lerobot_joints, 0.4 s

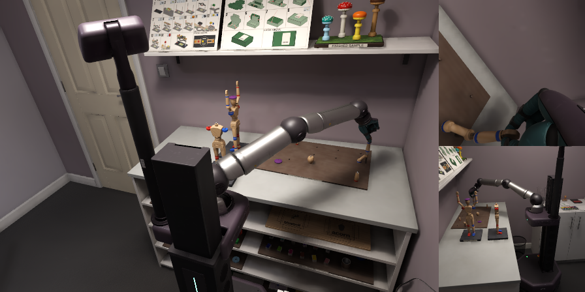R joints 43 73 14 20 -7 44 -46, 694 -517 144, -2 -40 -92, 100 -5 0, 0, tips 15 39 124, 16 58 125, 7 44 64, -10 42 57, -22 41 52. Torso joints 644. Base. Camera -644 -399 859, 77 39 -50, 39 -91 -10
{"j1.pos": 42.7, "j2.pos": 73.4, "j3.pos": 14.3, "j4.pos": 20.2, "j5.pos": -7.1, "j6.pos": 44.5, "j7.pos": -45.7, "grip.pos": 0, "thumb_x.pos": 14.9, "thumb_y.pos": 39.2, "thumb_z.pos": 124.0, "index_x.pos": 16.0, "index_y.pos": 57.7, "index_z.pos": 125.4, "middle_x.pos": 6.7, "middle_y.pos": 44.4, "middle_z.pos": 63.8, "ring_x.pos": -10.5, "ring_y.pos": 41.9, "ring_z.pos": 57.0, "little_x.pos": -21.8, "little_y.pos": 41.4, "little_z.pos": 51.7, "t1.pos": 644.4, "forward.pos": 0.0, "left.pos": 0.0, "turn_left.pos": 0.0}

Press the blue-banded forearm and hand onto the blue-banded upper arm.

{"j1.pos": 43.2, "j2.pos": 71.1, "j3.pos": 14.1, "j4.pos": 25.6, "j5.pos": -7.1, "j6.pos": 40.0, "j7.pos": -44.1, "grip.pos": 0, "thumb_x.pos": 15.8, "thumb_y.pos": 46.6, "thumb_z.pos": 121.8, "index_x.pos": 17.0, "index_y.pos": 50.8, "index_z.pos": 123.0, "middle_x.pos": 6.6, "middle_y.pos": 44.3, "middle_z.pos": 64.3, "ring_x.pos": -10.2, "ring_y.pos": 41.7, "ring_z.pos": 57.1, "little_x.pos": -21.3, "little_y.pos": 41.4, "little_z.pos": 51.6, "t1.pos": 644.4, "forward.pos": -0.1, "left.pos": 0.1, "turn_left.pos": 0.0}
